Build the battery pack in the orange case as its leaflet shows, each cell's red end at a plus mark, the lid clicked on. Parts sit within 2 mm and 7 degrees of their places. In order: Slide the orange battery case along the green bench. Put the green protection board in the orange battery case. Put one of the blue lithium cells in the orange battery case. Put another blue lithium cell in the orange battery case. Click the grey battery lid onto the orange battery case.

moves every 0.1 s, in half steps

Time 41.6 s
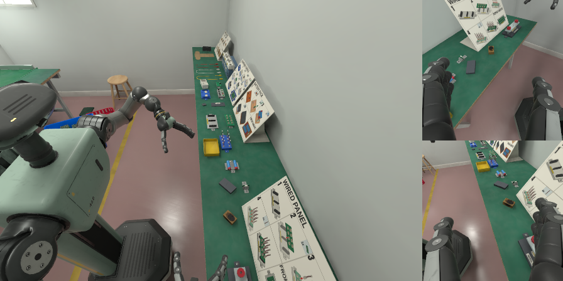C544 R499660279516543589599494485126t500425645i523574647m500574647r477574647e418650191 L467650400560548436423512437126t500576645i523426647m500426647r477426647e373665465

R498498500 L498498500
R510494499500502500500
R528490499498506502500
R556480501496514502500
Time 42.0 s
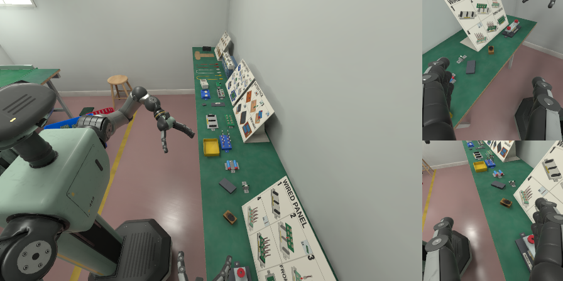C544 R502659279517543588598495483126t500425645i523574647m500574647r477574647e421650192 L467650400560548436423512437126t500576645i523426647m500426647r477426647e373665465

R583472500496522503500
R601466500494532503500
R609466501493538505500
R611464501493544505500
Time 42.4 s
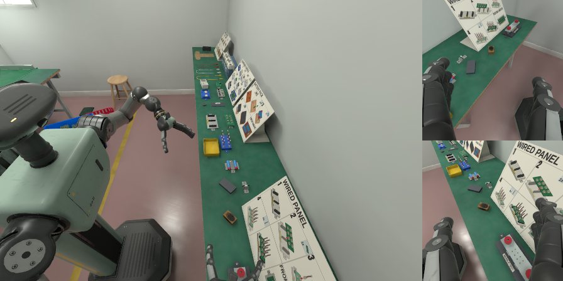C544 R527652279537548580591498459126t500425645i523574647m500574647r477574647e435650199 L468650400560548436424512437126t500576645i523426647m500426647r477426647e373665465

R615462502494550503500
R613462502496552502500
R613462502498554502500
R613464502500554500500
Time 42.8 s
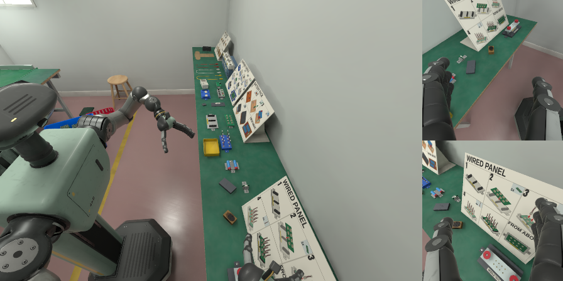C544 R552644279562551560570499428126t500425645i523574647m500574647r477574647e450647209 L467650400560548436424512437126t500576645i523426647m500426647r477426647e373665465

R613464502500554498500
R613464502500552496500
R613462502503548494500
R611464501505542493500e562496590
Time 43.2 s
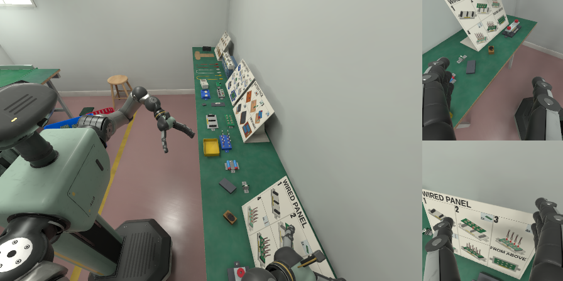C544 R578636279580548535540499409126t500425645i523574647m500574647r477574647e464642223 L467650400560548436424512437126t500576645i523426647m500426647r477426647e373665465

R605468501503536494500e556504600
R585478500502528496500e542496582
R561482499502518496500
R533490496500510496500
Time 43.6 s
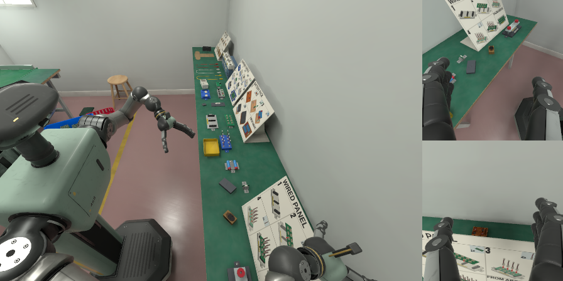C544 R595631279586546522525500403126t500425645i523574647m500574647r477574647e473640239 L468650400560548436423512437126t500576645i523426647m500426647r477426647e373665465

R513496494
L496498498
hold
hold
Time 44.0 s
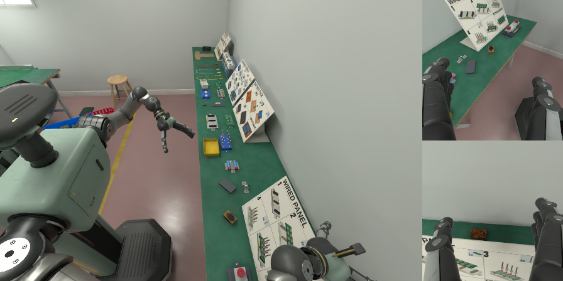C544 R596631279587545521524500403126t500425645i523574647m500574647r477574647e474640240 L467650400560548436423512437126t500576645i523426647m500426647r477426647e373665465

hold
R496498500
R494496497
hold
hold
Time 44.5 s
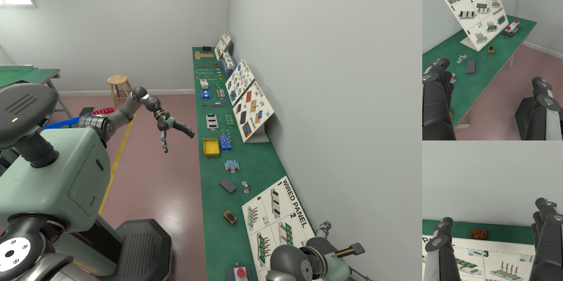C544 R596631278587545521524500403126t500425645i523574647m500574647r477574647e474640240 L467650400560548436423512437126t500576645i523426647m500426647r477426647e373665465

R498498500
R498496500 L498496500
R498488500e502488504 L498488500e500488500
R496476500e502476502 L498476498e500476500
R496464498e502466502 L496466498e500466500
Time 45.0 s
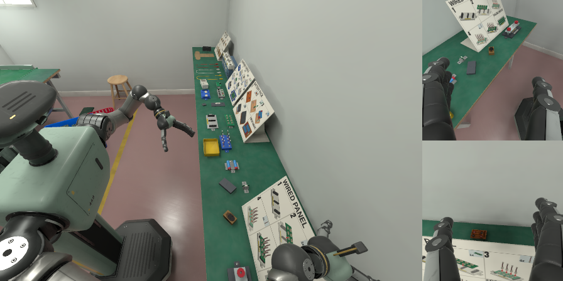C544 R596628279587545521524500403126t500425645i523574647m500574647r477574647e474638240 L468647400560548436424512437126t500576645i523426647m500426647r477426647e373662465

R496458498e502460504 L496460500e502458502
R498450500e503452504 L498450500e503450504
R498448500e503450504 L498446498e505448505
R496450500e502452504 L496450498e503450504
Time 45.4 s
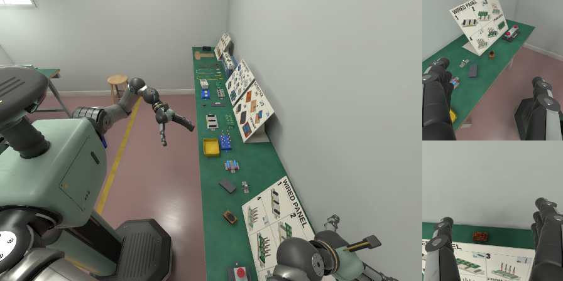C544 R596618279587545521524500403126t500425645i523574647m500574647r477574647e474628240 L467637400560548436424512437126t500576645i523426647m500426647r477426647e373653466

R496454498e502454502 L496454498e502454502
R496456498e502456502 L496456500e500456502
R498460498e502460504 L498460500e500458500
R498458500e502458504 L498460498e500458500
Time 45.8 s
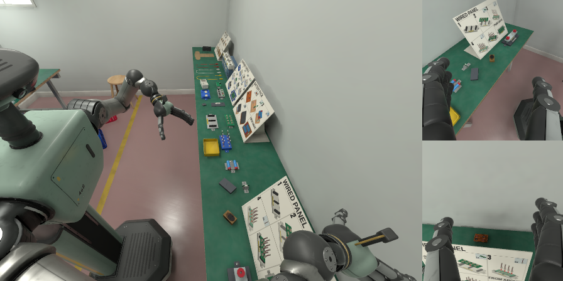C544 R596610278587545521524500403126t500425645i523574647m500574647r477574647e474619240 L467629400560548436424512437126t500576645i523426647m500426647r477426647e373643466

R496456500e502456502 L498456498e502456500
R496454498e502454502 L496454500e502454502
R496456498e502456502 L496454500e502454502
R496456498e502456504 L496456498e502454502
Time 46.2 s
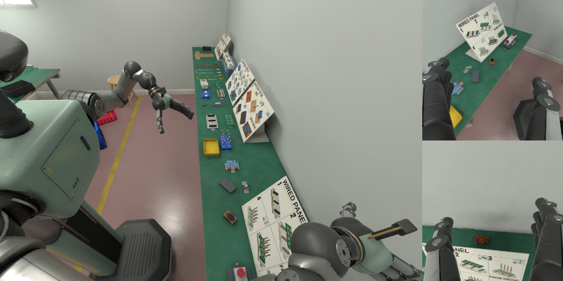C544 R596601278587545521524500403126t500425645i523574647m500574647r477574647e474610240 L467620400560548436423512437126t500576645i523426647m500426647r477426647e373634466

R498454500e502456504 L498456498e500454502
R498458500e502458502 L498460498e500458500
R496458500e502456502 L498458500e502456500
R496456498e502456502 L496454500e502454502
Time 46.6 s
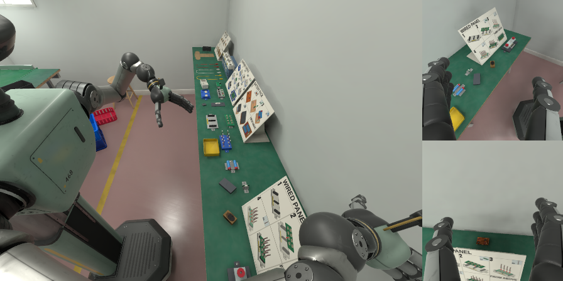C544 R596592279587545521524500403126t500425645i523574647m500574647r477574647e474600240 L467611400560548436423512437126t500576645i523426647m500426647r477426647e373625466

R496456498e502456502 L496456500e500454502
R496460498e502458502 L496460498e500458502
R496460500e502460502 L498460498e502458500
R498466500e500462502 L498466498e498462498
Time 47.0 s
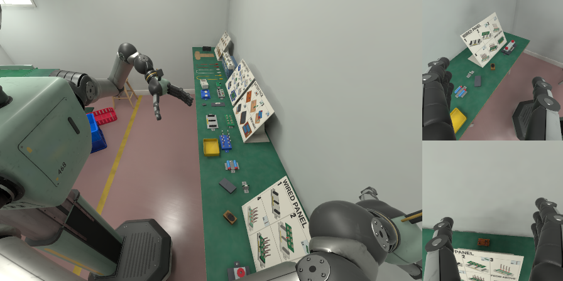C544 R596583279587545521524500403126t500425645i523574647m500574647r477574647e474592240 L467602400560548436423512437126t500576645i523426647m500426647r477426647e373616466

R498474500e500470502 L498474500e497470496
R496486498e500486502 L496486500
Re502494502
L498498498
